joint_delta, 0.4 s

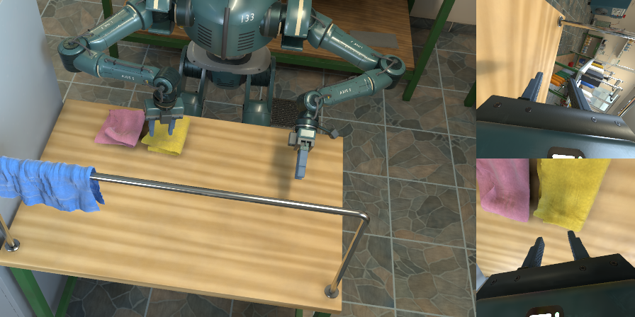R joints 83 42 -82 120 81 -100 56, 389 -158 898, 7 -11 -99, -35 93 -13, 47. L joints 66 68 -71 127 27 -62 -21, 535 266 967, 87 -2 -50, 50 -1 87, 49. Torso joints 333. Base. Camera 1474 107 2210, -61 -1 -79, -11 99 7

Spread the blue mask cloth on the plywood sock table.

R554444464420452481336503 L481435498472390500543500 B500500500
